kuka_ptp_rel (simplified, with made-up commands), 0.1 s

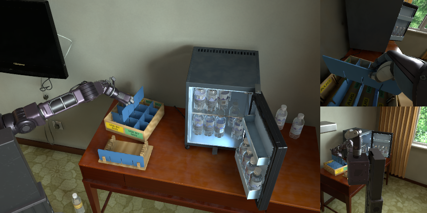R joints 8 98 -48 74 56 -68 159, 233 -739 193, 22 -46 -86, -85 -53 7, 0, tips 11 33 104, 20 44 105, 4 45 105, -8 36 47, -18 35 43. Torso joints 697. Base. Camera -1155 -242 1425, 67 -33 -66, -47 -88 -3

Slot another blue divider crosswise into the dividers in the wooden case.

PTP_REL {A1 -0.12, A2 -0.74, A3 0.00, A4 -0.41, A5 -0.53, A6 0.12, A7 0.28}
